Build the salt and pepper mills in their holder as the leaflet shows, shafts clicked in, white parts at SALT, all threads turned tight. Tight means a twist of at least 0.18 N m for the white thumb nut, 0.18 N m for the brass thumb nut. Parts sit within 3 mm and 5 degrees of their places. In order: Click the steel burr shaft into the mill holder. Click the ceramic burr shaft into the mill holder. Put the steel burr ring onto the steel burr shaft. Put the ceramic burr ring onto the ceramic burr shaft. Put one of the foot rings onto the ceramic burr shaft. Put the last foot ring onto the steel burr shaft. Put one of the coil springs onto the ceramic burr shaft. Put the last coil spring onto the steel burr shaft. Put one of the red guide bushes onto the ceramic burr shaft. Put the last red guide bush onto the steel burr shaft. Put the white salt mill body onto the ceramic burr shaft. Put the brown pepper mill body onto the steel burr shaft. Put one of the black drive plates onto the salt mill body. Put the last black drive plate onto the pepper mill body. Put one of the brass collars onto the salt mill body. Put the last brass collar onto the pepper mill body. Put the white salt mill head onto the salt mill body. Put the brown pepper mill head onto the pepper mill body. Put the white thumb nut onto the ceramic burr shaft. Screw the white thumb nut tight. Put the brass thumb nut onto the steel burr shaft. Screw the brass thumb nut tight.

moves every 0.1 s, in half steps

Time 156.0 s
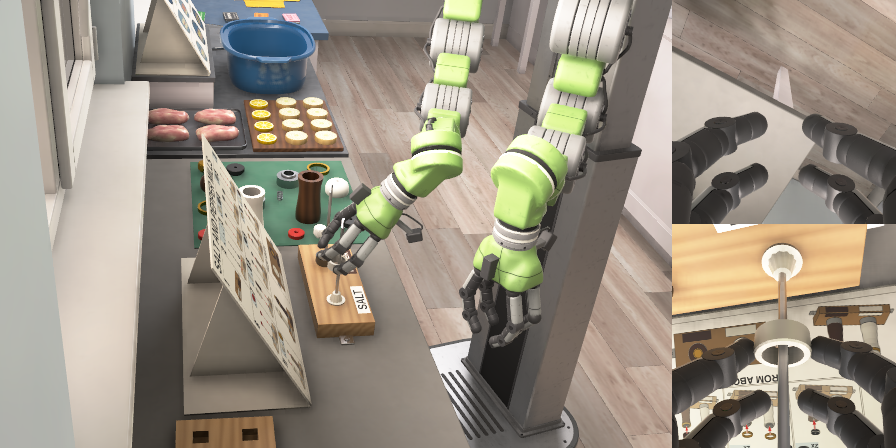C531 R514691541440580501499500400030t518477646i518523646m482516645r482484644e566650616 L572677481501600500560500420021t518518647i518482647m482482646r482518647e600640548

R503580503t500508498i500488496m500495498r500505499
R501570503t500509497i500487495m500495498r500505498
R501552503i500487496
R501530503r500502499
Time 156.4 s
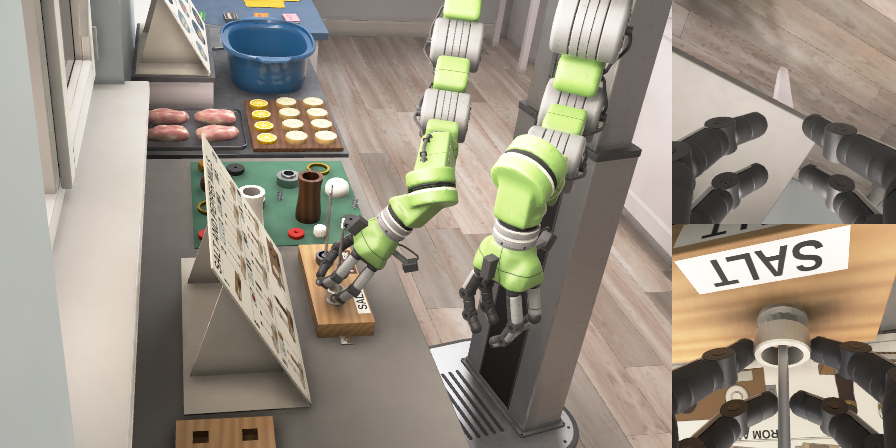C531 R514705541440580501499500400030t518477646i518522646m482511643r482489642e566654617 L572677481501600500560500420021t518518647i518482647m482482646r482518647e600640548

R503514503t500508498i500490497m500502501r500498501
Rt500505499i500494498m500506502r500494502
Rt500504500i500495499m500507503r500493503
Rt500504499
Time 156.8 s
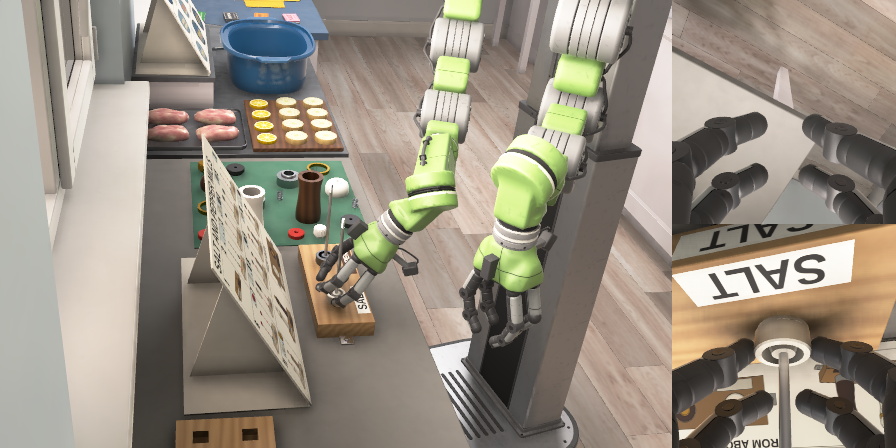C531 R514706541440580500499500400031t518476647i518523646m482516645r482484645e566654617 L572677481500600500560500420021t518518647i518482647m482482646r482518647e600640548

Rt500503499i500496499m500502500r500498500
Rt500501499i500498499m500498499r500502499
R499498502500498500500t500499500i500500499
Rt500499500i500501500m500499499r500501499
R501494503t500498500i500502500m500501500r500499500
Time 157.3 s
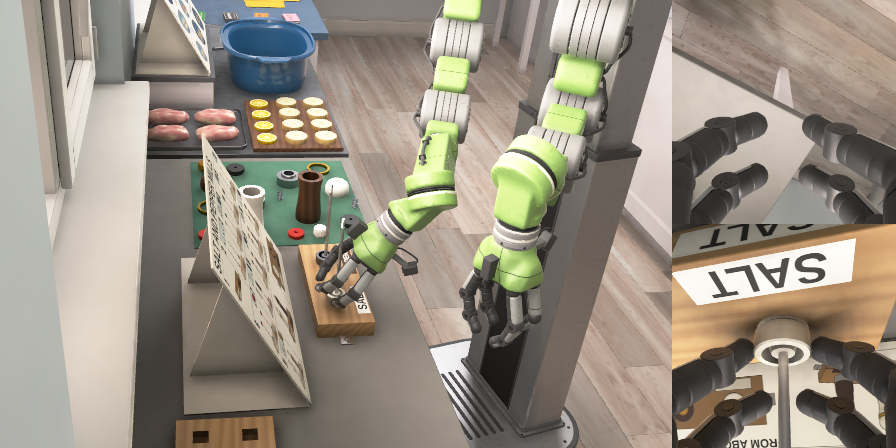C531 R514706541440580500500500400033t518475647i518524646m482515644r482484644e566654617 L572677481501600500560500420021t518518647i518482647m482482646r482518647e600640548

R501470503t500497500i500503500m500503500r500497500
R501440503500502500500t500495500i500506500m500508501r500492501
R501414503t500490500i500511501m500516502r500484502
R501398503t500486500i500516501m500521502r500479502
